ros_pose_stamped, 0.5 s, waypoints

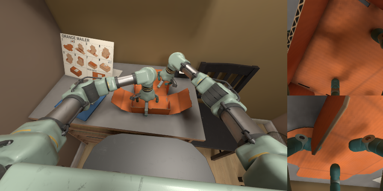R 665 -70 33, 17 23 -96, -4 97 23, 48, tips 0 -32 132, 27 16 133, -28 16 132. L 482 22 18, -7 0 -100, 47 88 -4, 126, tips 0 70 146, 58 -33 147, -66 -38 146. Base. Head 5 52. Camera 97 7 614, 61 5 -79, 9 -100 0
right_pose: {position: {x: 0.6647, y: -0.0697, z: 0.0334}, orientation: {x: -0.012, y: 0.989, z: 0.117, w: 0.085}}
right_gripper: {position: 0.0478}
right_thumb: {thumb_x: 0.0000, thumb_y: -0.0319, thumb_z: 0.1325}
right_index: {index_x: 0.0274, index_y: 0.0160, index_z: 0.1326}
right_middle: {middle_x: -0.0278, middle_y: 0.0160, middle_z: 0.1323}
left_pose: {position: {x: 0.4820, y: 0.0216, z: 0.0178}, orientation: {x: -0.244, y: -0.969, z: 0.010, w: 0.032}}
left_gripper: {position: 0.1260}
left_thumb: {thumb_x: 0.0000, thumb_y: 0.0703, thumb_z: 0.1455}
left_index: {index_x: 0.0579, index_y: -0.0330, index_z: 0.1470}
left_middle: {middle_x: -0.0661, middle_y: -0.0377, middle_z: 0.1456}
base: {forward: 0.0000, left: 0.0000, turn_left: 0.000}
head: {pan: 0.088, tilt: 0.908}

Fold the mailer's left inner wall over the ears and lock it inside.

right_pose: {position: {x: 0.6503, y: -0.0718, z: 0.0375}, orientation: {x: -0.012, y: 0.990, z: 0.117, w: 0.084}}
right_gripper: {position: 0.0480}
right_thumb: {thumb_x: 0.0000, thumb_y: -0.0325, thumb_z: 0.1330}
right_index: {index_x: 0.0275, index_y: 0.0156, index_z: 0.1319}
right_middle: {middle_x: -0.0281, middle_y: 0.0158, middle_z: 0.1322}
left_pose: {position: {x: 0.4798, y: 0.0233, z: 0.0052}, orientation: {x: -0.250, y: -0.967, z: 0.019, w: 0.046}}
left_gripper: {position: 0.1110}
left_thumb: {thumb_x: 0.0000, thumb_y: 0.0635, thumb_z: 0.1475}
left_index: {index_x: 0.0540, index_y: -0.0310, index_z: 0.1479}
left_middle: {middle_x: -0.0570, middle_y: -0.0326, middle_z: 0.1486}
base: {forward: 0.0002, left: 0.0004, turn_left: 0.000}
head: {pan: 0.090, tilt: 0.907}
